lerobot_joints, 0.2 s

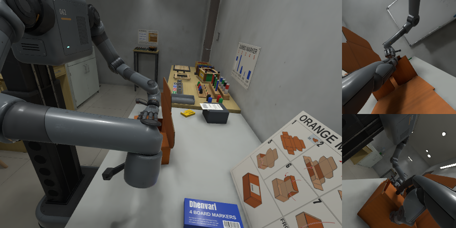R joints 12 59 -19 83 134 -86 -110, 446 -273 888, 7 59 -80, -25 79 56, 29, tips 17 15 123, 26 78 126, 6 44 75, -13 41 67. L joints 14 28 -43 94 101 -46 -72, 417 -64 806, -6 -59 -80, -13 80 -58, 27, tips 54 -104 75, 33 -142 97, 6 -153 101, -22 -145 96. Torso joints 715. Base. Camera 519 -720 1249, 2 88 -47, 100 3 8
{"right_j1.pos": 11.8, "right_j2.pos": 59.2, "right_j3.pos": -19.2, "right_j4.pos": 82.9, "right_j5.pos": 133.7, "right_j6.pos": -85.9, "right_j7.pos": -110.3, "right_grip.pos": 31, "right_thumb_x.pos": 16.8, "right_thumb_y.pos": 14.9, "right_thumb_z.pos": 123.4, "right_index_x.pos": 26.3, "right_index_y.pos": 77.6, "right_index_z.pos": 125.6, "right_middle_x.pos": 5.6, "right_middle_y.pos": 44.0, "right_middle_z.pos": 74.6, "right_ring_x.pos": -13.1, "right_ring_y.pos": 40.6, "right_ring_z.pos": 67.2, "left_j1.pos": 14.3, "left_j2.pos": 28.4, "left_j3.pos": -42.7, "left_j4.pos": 94.4, "left_j5.pos": 101.4, "left_j6.pos": -45.7, "left_j7.pos": -72.0, "left_grip.pos": 28, "left_thumb_x.pos": 53.7, "left_thumb_y.pos": -104.0, "left_thumb_z.pos": 74.5, "left_index_x.pos": 33.3, "left_index_y.pos": -142.3, "left_index_z.pos": 96.6, "left_middle_x.pos": 5.6, "left_middle_y.pos": -153.2, "left_middle_z.pos": 101.2, "left_ring_x.pos": -22.0, "left_ring_y.pos": -145.4, "left_ring_z.pos": 96.1, "t1.pos": 714.9, "forward.pos": 0.0, "left.pos": 0.0, "turn_left.pos": 0.0}

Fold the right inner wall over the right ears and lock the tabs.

{"right_j1.pos": 12.2, "right_j2.pos": 59.0, "right_j3.pos": -19.4, "right_j4.pos": 82.5, "right_j5.pos": 133.6, "right_j6.pos": -86.1, "right_j7.pos": -110.2, "right_grip.pos": 30, "right_thumb_x.pos": 16.9, "right_thumb_y.pos": 15.8, "right_thumb_z.pos": 123.4, "right_index_x.pos": 26.3, "right_index_y.pos": 76.6, "right_index_z.pos": 124.6, "right_middle_x.pos": 5.6, "right_middle_y.pos": 43.3, "right_middle_z.pos": 74.5, "right_ring_x.pos": -13.1, "right_ring_y.pos": 40.6, "right_ring_z.pos": 67.2, "left_j1.pos": 14.7, "left_j2.pos": 28.0, "left_j3.pos": -42.9, "left_j4.pos": 92.9, "left_j5.pos": 101.6, "left_j6.pos": -46.0, "left_j7.pos": -71.9, "left_grip.pos": 28, "left_thumb_x.pos": 53.3, "left_thumb_y.pos": -104.1, "left_thumb_z.pos": 74.7, "left_index_x.pos": 33.6, "left_index_y.pos": -141.9, "left_index_z.pos": 96.9, "left_middle_x.pos": 5.6, "left_middle_y.pos": -152.5, "left_middle_z.pos": 101.8, "left_ring_x.pos": -21.0, "left_ring_y.pos": -143.4, "left_ring_z.pos": 99.1, "t1.pos": 714.5, "forward.pos": 0.0, "left.pos": 0.0, "turn_left.pos": 0.0}
